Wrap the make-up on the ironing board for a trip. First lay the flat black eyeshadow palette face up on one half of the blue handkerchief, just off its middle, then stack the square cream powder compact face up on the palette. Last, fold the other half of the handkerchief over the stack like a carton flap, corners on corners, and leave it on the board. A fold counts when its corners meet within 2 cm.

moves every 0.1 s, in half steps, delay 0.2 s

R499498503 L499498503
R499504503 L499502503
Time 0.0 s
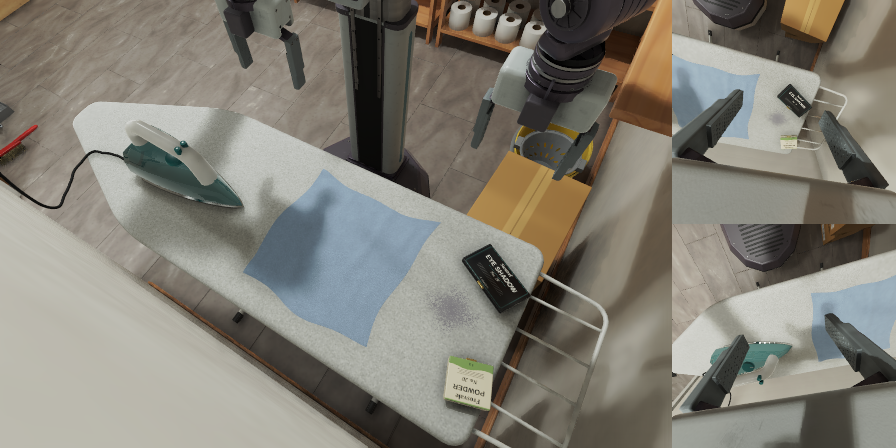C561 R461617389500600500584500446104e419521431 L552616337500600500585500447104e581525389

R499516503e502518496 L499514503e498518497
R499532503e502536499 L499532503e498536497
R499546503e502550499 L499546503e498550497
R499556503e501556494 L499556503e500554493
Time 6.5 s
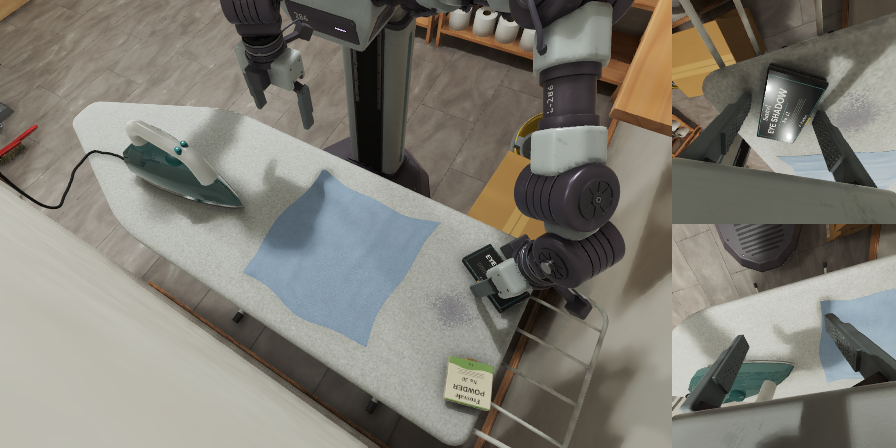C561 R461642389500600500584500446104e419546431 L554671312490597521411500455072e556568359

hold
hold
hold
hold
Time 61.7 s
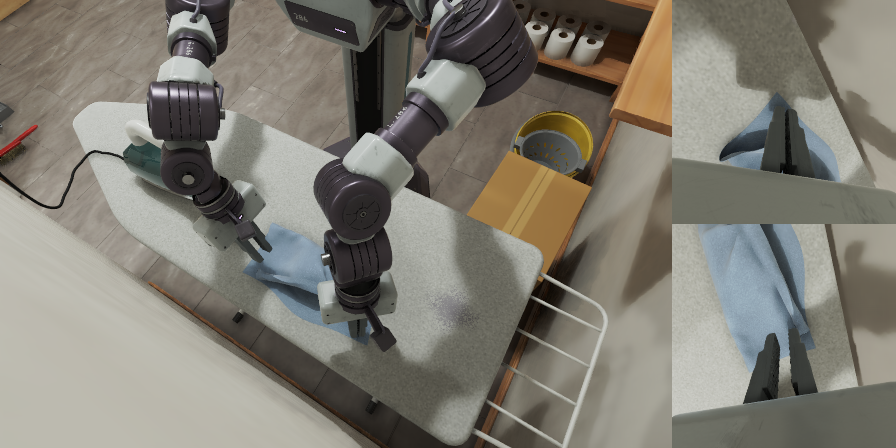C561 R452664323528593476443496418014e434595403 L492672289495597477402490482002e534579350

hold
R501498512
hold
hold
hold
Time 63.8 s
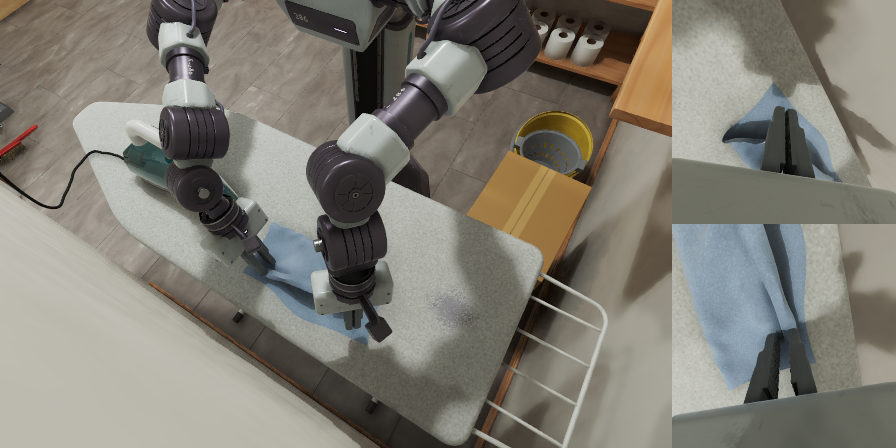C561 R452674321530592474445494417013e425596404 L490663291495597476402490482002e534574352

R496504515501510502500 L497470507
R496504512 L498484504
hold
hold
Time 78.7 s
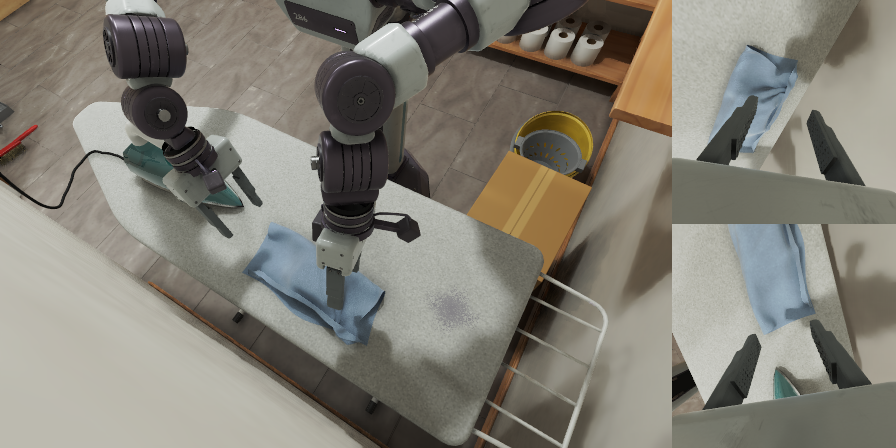C561 R445649335528593476440497420065e410577413 L489647301489594468468466411066e545563359

R499498503
R500498500
hold
R499500503
hold
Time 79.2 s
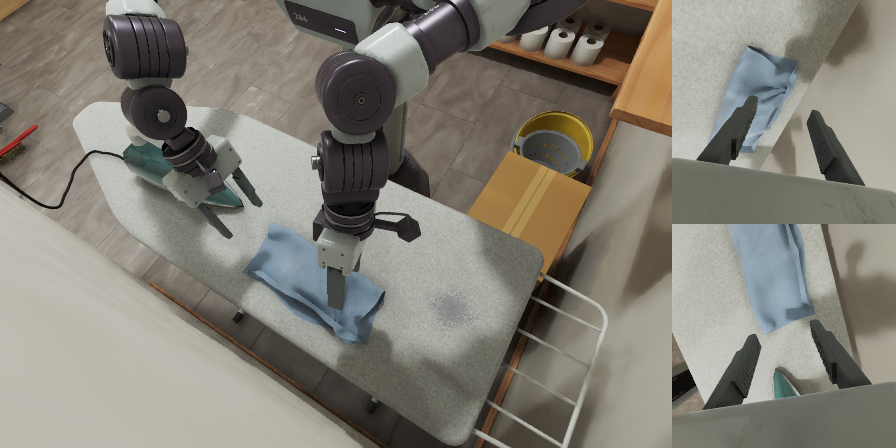C561 R445649334528593476440497420065e411577413 L489647301489594468468466411066e545563359

hold
hold
R503508493500500500460
R508522483500500500460
R515540468500500500460
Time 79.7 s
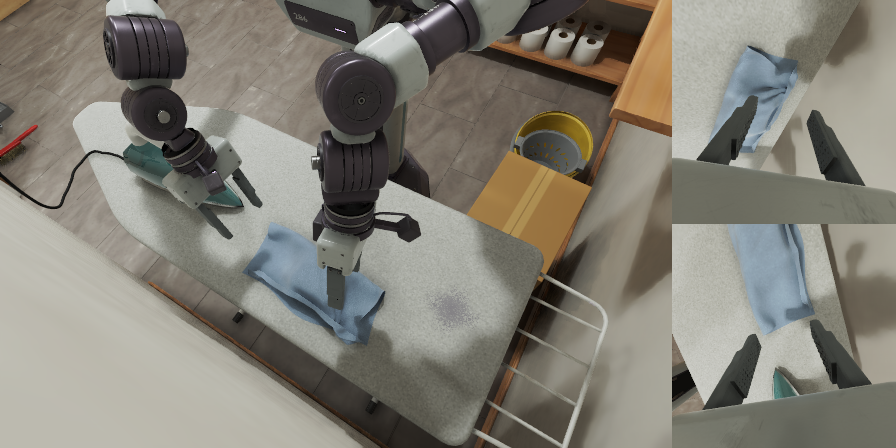C561 R445649333528593476440497420064e411578413 L489646301489594468468466411066e545563359

R519550456500500500460
R522556450499500498460
R520556451497500499468
R516556458e579570474
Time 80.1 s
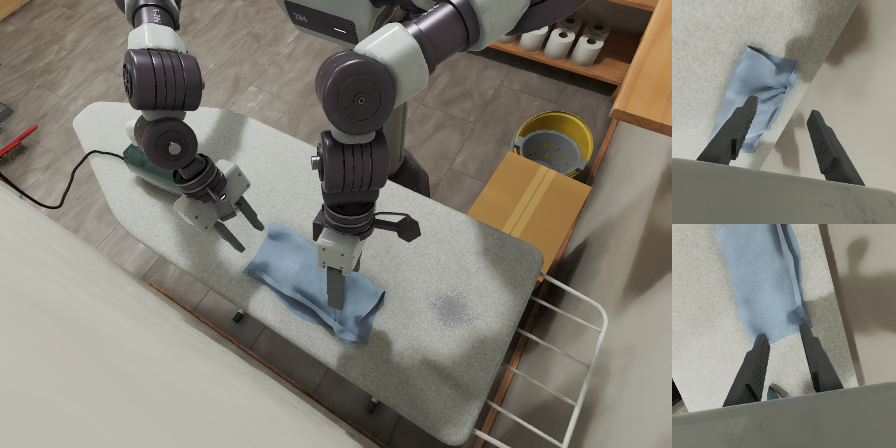C561 R449659325529593477440498420031e424586406 L489647301489594468468466411066e545563359

R512552468e549554484
R507546486e517536493
R502538499e502524499
R499528506
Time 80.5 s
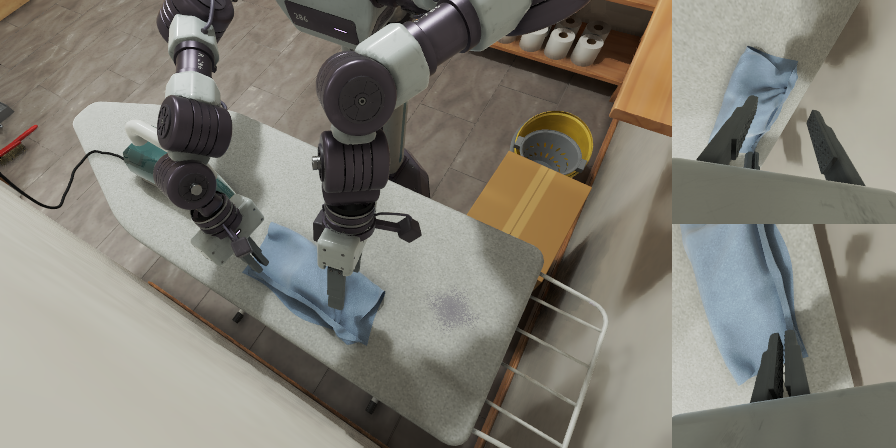C561 R452671317528593476440498420005e434596403 L489647301489594468468466411066e545563359

R499518506
R496512505
R493506504
R488502503
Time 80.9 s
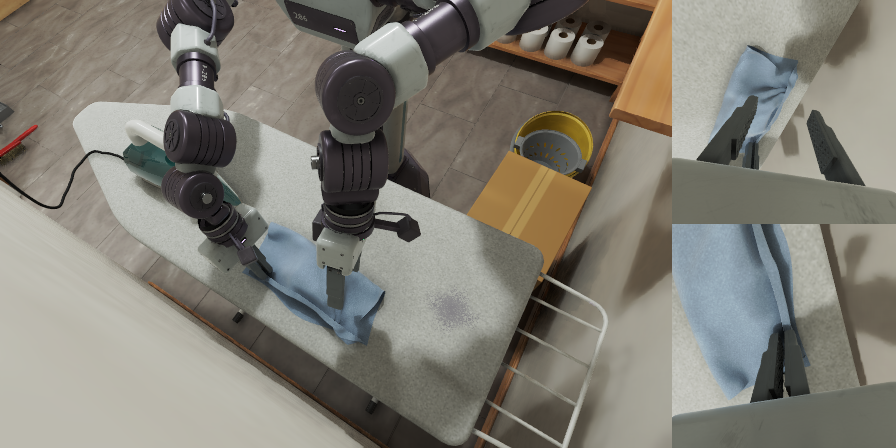C561 R451674317529593475440497420005e433598402 L489647301489594468468466411066e545563359

R482502502
R483500504
R486496504
R492484506
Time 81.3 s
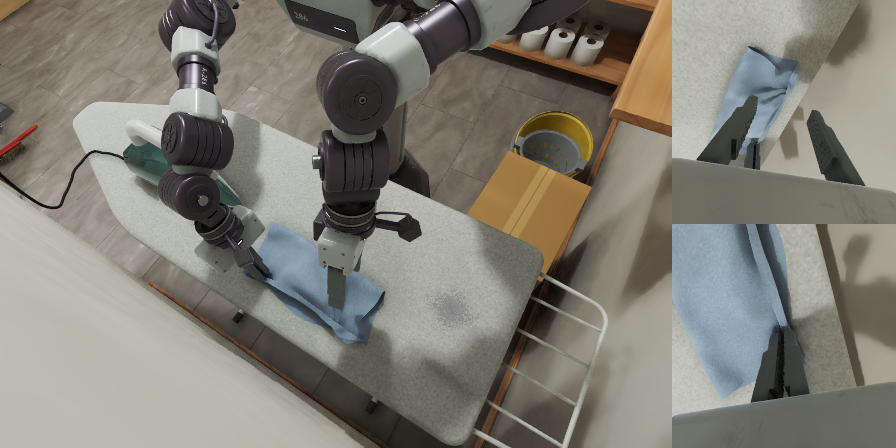C561 R449674317529593475440497420005e432599402 L489647301489594468468466411066e545563359

R496472505
R500464507
R501468509
R498478508
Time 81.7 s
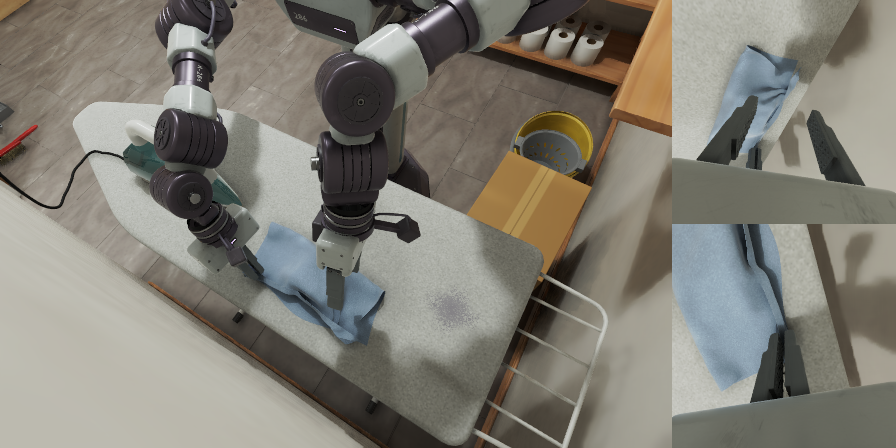C561 R448669317528593475440497420005e432597403 L489647301489594468468466411066e545563359

hold
hold
hold
hold
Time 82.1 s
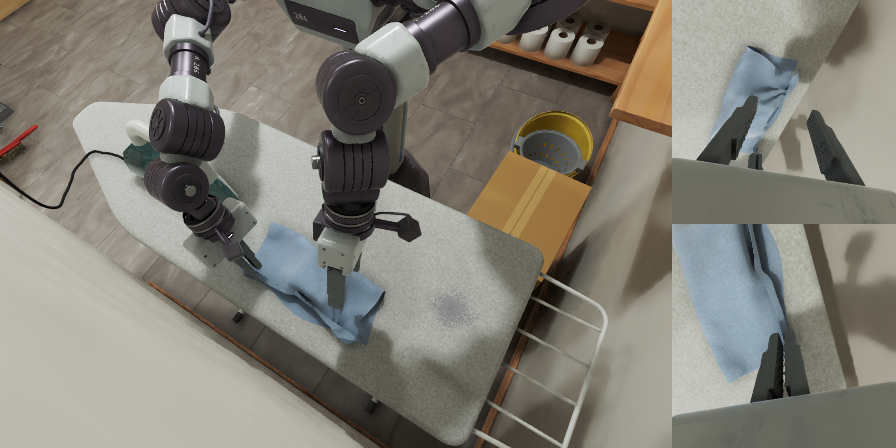C561 R448668317528593475440497420005e432595403 L489647301489594468468466411066e545563359

hold
hold
R501498509
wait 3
R497486517500500500540
